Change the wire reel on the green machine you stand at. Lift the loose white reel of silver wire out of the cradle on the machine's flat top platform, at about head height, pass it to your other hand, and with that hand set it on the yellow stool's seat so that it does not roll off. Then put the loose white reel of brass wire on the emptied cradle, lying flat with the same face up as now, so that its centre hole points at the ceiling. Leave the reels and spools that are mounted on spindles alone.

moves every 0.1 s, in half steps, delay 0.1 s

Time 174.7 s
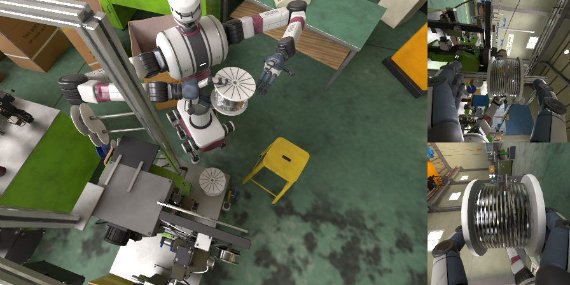C567 R507662369599508507492600498096t500450646i523564645m500564645r477565645e369659370 L547673392446497416503400502123t500571645i523430647m500430647r477430647e603687516

R561530484498512490500
R532510493498508490500
hold
R497488503
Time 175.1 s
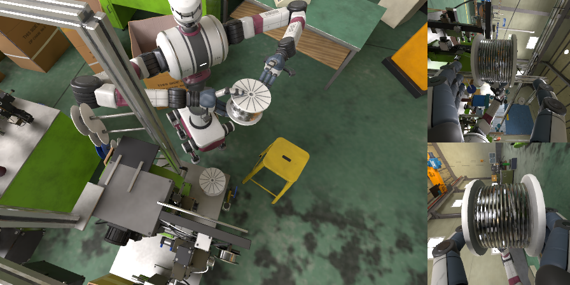C567 R520671365600506499494600497096t500451646i523564645m500565645r477565645e383655364 L548673392446497416504400502123t500571645i523430647m500430647r477430647e603687516

hold
hold
R499492503501500493500
L496500502
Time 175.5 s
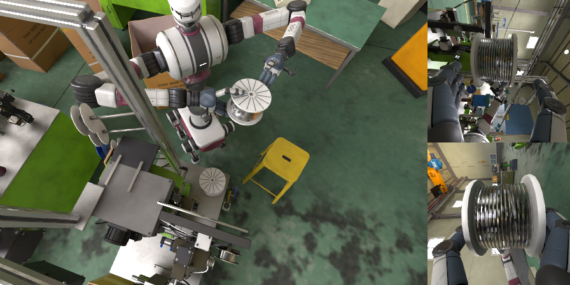C567 R520670365600505498495600497096t500451646i523564645m500564645r477565645e383655364 L548673392446497416503400502123t500571645i523430647m500430647r477430647e603687516

R497490503500500491500 L490506491498500505500
L481512478496500511500
L477516462496500511500
L471514454496500511500
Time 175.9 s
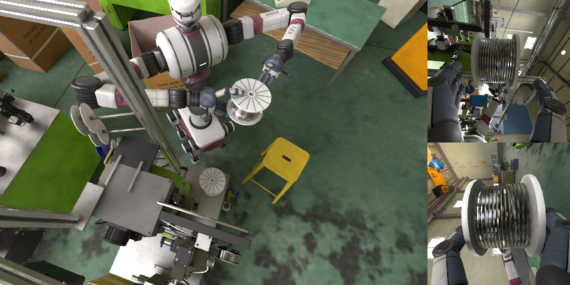C567 R520670365600504498496600497096t500450646i523564645m500564645r477565645e383656363 L546674390446494416506400503123t500571645i523430647m500430647r477430647e604688513

L468506457
R497490503 L471498463
L476494469498500501500
R497490503501500493500 L479494472
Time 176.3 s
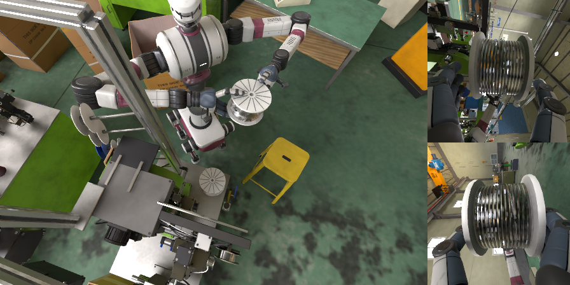C567 R520670365600504498496600497096t500451646i523564645m500564645r477565645e383656363 L540676380446489416512401505123t500571645i523430647m500430647r477430647e607692499

L481496476
L482496479
L488496488
L495498498
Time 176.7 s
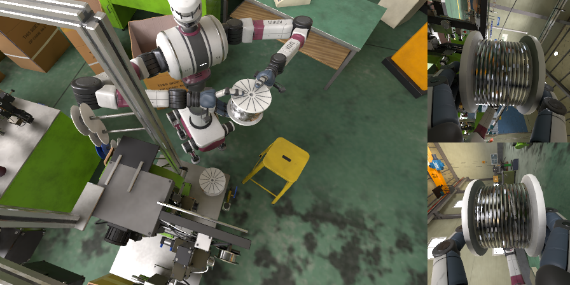C567 R520670365600504498496600498096t500451646i523564645m500565645r477565645e383656363 L536675374446489416512401506123t500572645i523430647m500430647r477430647e608691491

hold
hold
hold
Lt500499500i500504500m500504500r500504500
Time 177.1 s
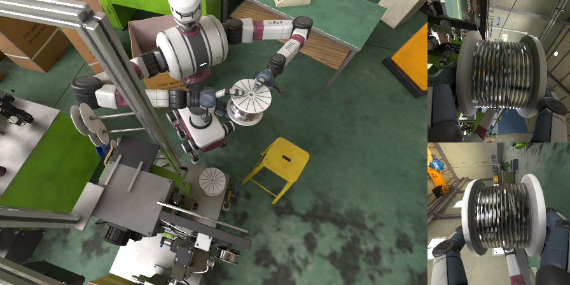C567 R520670365600504498496600497096t500451646i523564645m500565645r477565645e383656363 L536675373446489416512401506124t500572645i523431647m500431647r477431647e608691490

hold
Li500504499m500504499r500504499
Li500504499m500504499r500504499
Li500504500m500504500r500504500
Li500505500m500505500r500505500
Li500506500m500506500r500506500
hold
Li500505500m500505500r500505500
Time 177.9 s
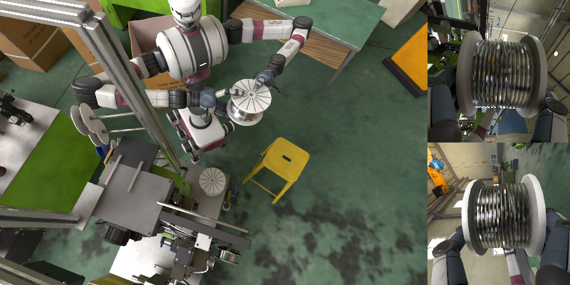C567 R520670365600504498496600497096t500451646i523564645m500565645r477565645e383656363 L536675373446489416512401505114t500572645i523440647m500440647r477440647e608691490

Li500506500m500506500r500506500
hold
Lt500498500i500501500m500501500r500501500
Lt500483503i500505501m500506501r500505501
Lt500470504i500511501m500512501r500512501
Lt500463502i500518501m500518501r500518501
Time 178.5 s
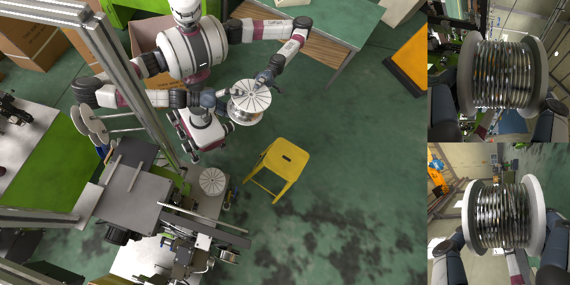C567 R520670365600504498496600497096t500451646i523564645m500565645r477565645e383656363 L536675373446489416512401505107t500570645i523445646m500445646r477445646e607691490

Lt500470501i500520500m500520500r500520500
Lt500471500i500523500m500523500r500523500
hold
hold
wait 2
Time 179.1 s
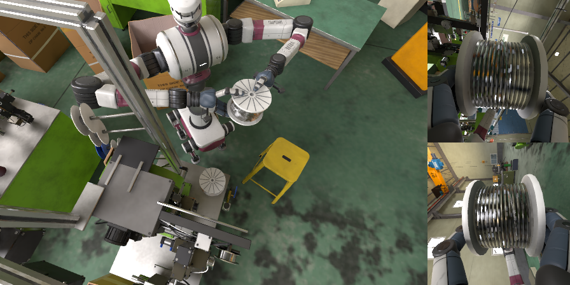C567 R520670365600504498496600497096t500451646i523564645m500565645r477566645e383656363 L536675373446490416512401505097t500560645i523446647m500445647r477446647e607690490

hold
L497496503
L496494506
hold
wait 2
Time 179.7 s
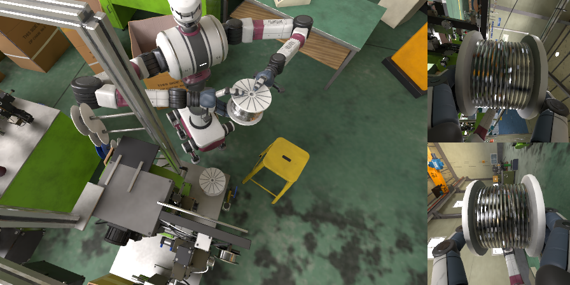C567 R520670365600504499496600497096t500451646i523564645m500565645r477566645e383656363 L536675373447490416512401505097t500560645i523446647m500445647r477446647e607689491

R499498503501500497500t500520498i500479504r500478504
Rt500514499i500489502m500488502r500488502
Rt500490500i500504501m500503501r500503501
Rt500464492i500519495m500520495r500519495
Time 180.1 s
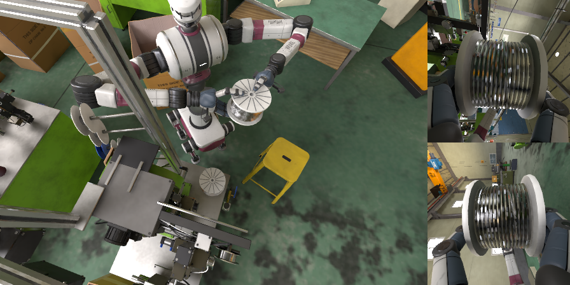C567 R520670365600505499495600497097t500451646i523565645m500566645r477567644e383655364 L536676373447490416512401505097t500560645i523446647m500445647r477446647e607690491

Rt500454484i500533486m500532486r500532486
Rt500458482i500524489m500523490r500524489
Rt500472482i500517490m500513492r500515491 Lt500471500i500521500m500521500r500521500
Ri500510492m500509493r500509493
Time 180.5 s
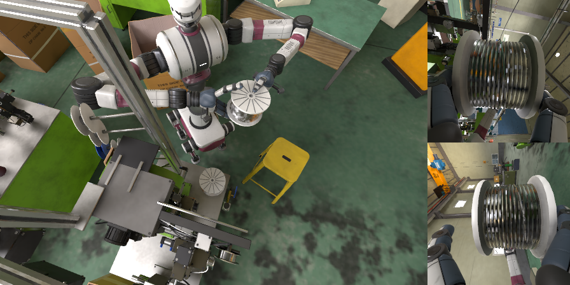C567 R520670365600503498497600497126t500409635i523594635m500595634r477596634e383656363 L536677374446491416512401504097t500557646i523443646m500442646r477442646e607690491

Rt500492493i500507495m500509493
R495502504t500501501i500498501m500498501r500498501 L500490504
R476500504i500494503m500494503r500494503 L511496519498498501500
R452496506i500495503m500494504r500494504 L523506538499496498500
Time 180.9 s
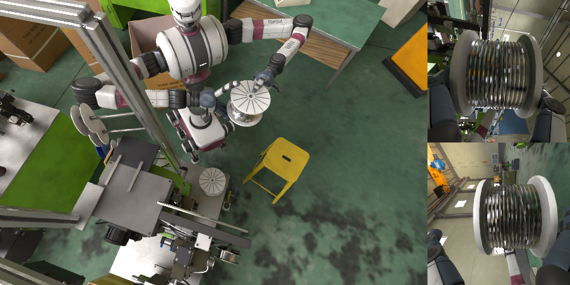C567 R520670365600503499497600497126t500401627i523599631m500599631r477599631e383657363 L536677374446491416511401503097t500554647i523441645m500439645r477440645e607689491

R425492509498500501500t500504503i500496502m500496502r500495502 L541528539499490494500
R414494507t500500501i500499501m500499501r500499501 L552550525503484492500
R440516491492504506500t500506504i500496502m500496502r500497502 L556568499507478491500
R484540474481510512500t500500501i500499500m500499500r500499500 L554576483509474492500
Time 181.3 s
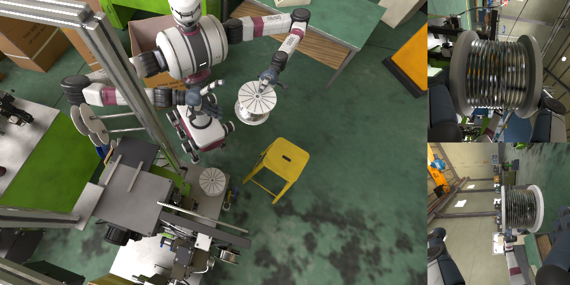C567 R505669366600503498497600496126t500403630i523595633m500594634r477594634e369661369 L546686380454498411505400500097t500554647i523440645m500439645r477440645e607690503

R521558467477514517500t500505503i500496502m500496502r500496502e539438509 L552582479509472492500
R537568469473516518500t500500501i500501500m500501500r500501500e566424502 L550584485510472493500e502514495
R538572472471516519500i500501500 L544582490509472496500
R535576474470516517500t500499500m500502499r500502499 L540582491509470496500
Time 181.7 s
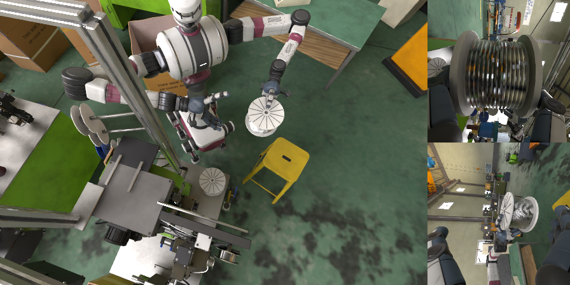C567 R509682359598514487484597480126t500406632i523593635m500592635r477592635e374653371 L557706376472509404499400490097t500553647i523440645m500439645r477439645e606692504

R528580475472516516500 L541586493507472497500
R525580478472514516500 L541586495506472498500
R521580484470514517500e608462497 L541586499504472498500
R519582488470516517500e618468496 L540586502499474498500
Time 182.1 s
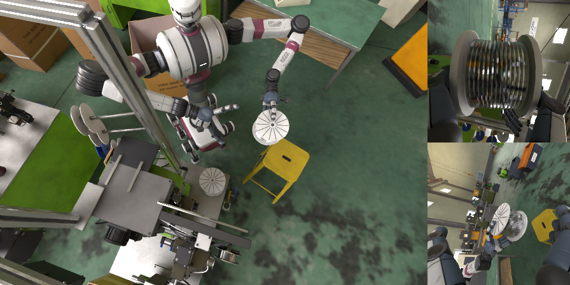C567 R516699353594521474470588462126t500405632i523594634m500593634r477593634e392642369 L567727374493518402499402482097t500554647i523440645m500439645r477439645e607697500

R513584490472516516500e623482497 L541586504497476499500
R512584493472516516500e622498495 L544586505496476500500
R506582499472518516500 L544586505496476500500
R502582504472518516500 L542586506496478500500
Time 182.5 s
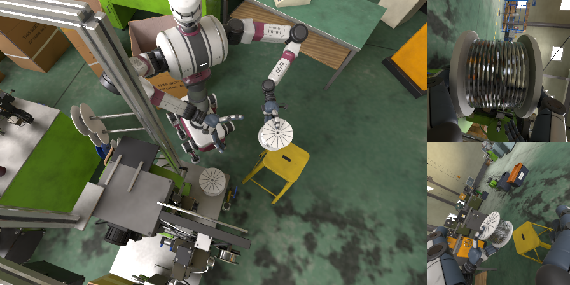C567 R519717350588525459455574450126t500405632i523594634m500593634r477593634e417639368 L577747374511519403502402481097t500554647i523440645m500439645r477439645e607705496

R496584506471518515500 L542584506496478500500
R490586507471520515500 L542586506496478500500
R478588505472522512500e609574490 L542586506495478498500
R470590502474522511500e597590488 L543586508495480498500
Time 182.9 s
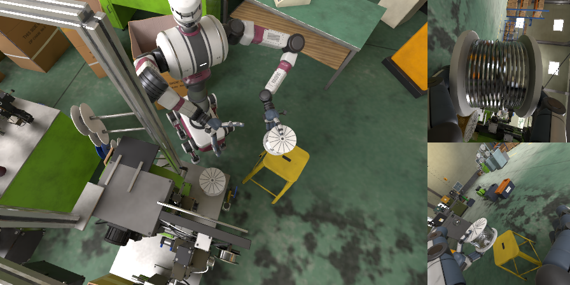C567 R518736350578524442441557443126t500405632i523594634m500593634r477593634e441648366 L587768375527519406506402481097t500554647i523440645m500439645r477439645e605715491

R465592500476524510500e581604486 L543584508495480498500
R461592495478528510500e569614487 L544584507495480498500
R465590494482530510500e555612491 L543586508495480498500
R469588494488532512500e542608497 L544586507494480496500
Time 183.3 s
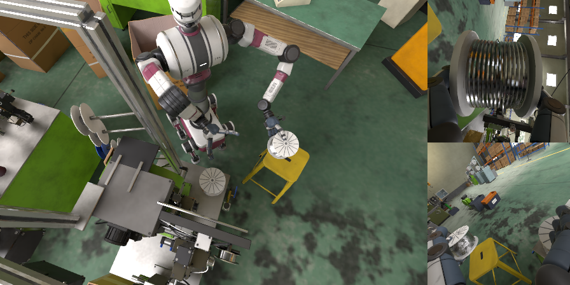C567 R510755349565518426427542447126t500405632i523594634m500593634r477593634e459668363 L597789376540519410508402483097t500553647i523440645m500439645r477439645e602725484

R473586494490532513500e533598501 L543586509494480496500
R477582493491532515500 L545586509497478497500
R482578493495534518500 L545586509497478497500
R484578494499532518500 L543586509496480495500
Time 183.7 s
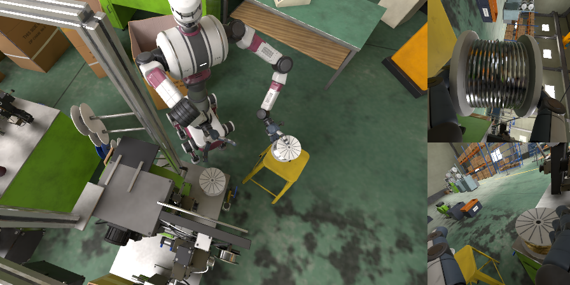C567 R505773346544518412412530462126t500405632i523594634m500593634r477593634e466690363 L607809377553518417510402485097t500553647i523440645m500439645r477439645e595738477

R485576491499532518500 L545584513497480497500
R486574493499532518500 L545582513497480497500
R486570497499530518500 L540570511499482498500
R483566501501530517500 L529556507502486499500
